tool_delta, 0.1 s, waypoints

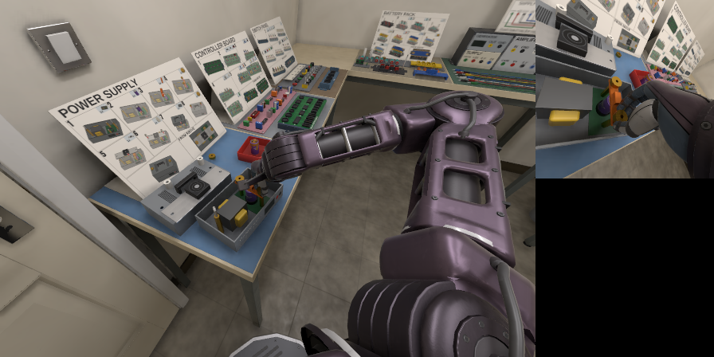R -18 398 348, -1 100 -1, -36 0 93, 16, tips 12 25 105, 20 53 106, 5 54 105, -8 34 48, -18 34 43. Base. Head -31 46. Camera 480, 0 72 70, 100 0 0

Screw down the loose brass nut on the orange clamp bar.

R501500500500499605486t505515496i498492497m500493497r500501499l500501499 B500500500 E503500
